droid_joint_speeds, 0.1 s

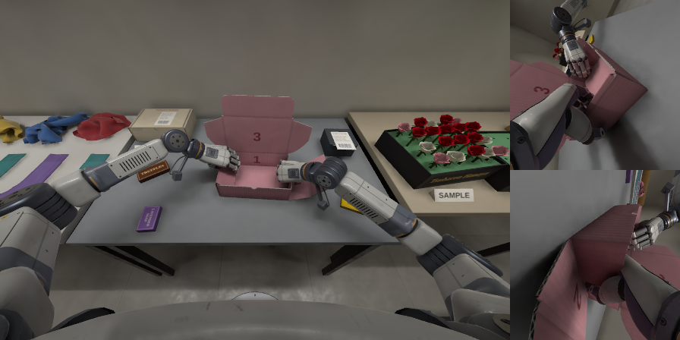R joints 31 42 -46 110 48 -48 -61, 567 -122 22, 72 -5 -69, -3 99 -11, 0, tips 17 39 124, 21 52 126, 4 49 124, -12 46 121, -28 49 109. L joints 59 45 -70 92 102 -49 -75, 572 110 44, 35 -18 -92, 16 98 -13, 47, tips 15 -18 124, 21 -83 125, 4 -77 125, -13 -76 122, -27 -78 109. Torso joints 635. Base. Head 0 50. Camera 127 0 563, 65 0 -76, 0 -100 0

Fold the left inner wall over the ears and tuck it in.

[0.01, 0.01, 0.00, -0.01, 0.02, 0.00, -0.01, 1.00, 0.000, 0.000, 0.000, 0.000, 0.000, 0.000, 0.000, 0.000, 0.000, 0.000, 0.000, 0.000, 0.000, 0.000, 0.000, 0.27, -0.08, -0.30, -0.10, -0.06, -0.14, 0.31, 0.59, 0.000, -0.016, 0.000, 0.000, 0.022, 0.000, 0.000, 0.019, 0.000, 0.000, 0.016, 0.000, 0.000, 0.017, 0.000, -0.002, 0.000, 0.000, 0.00, 0.00, 0.00]
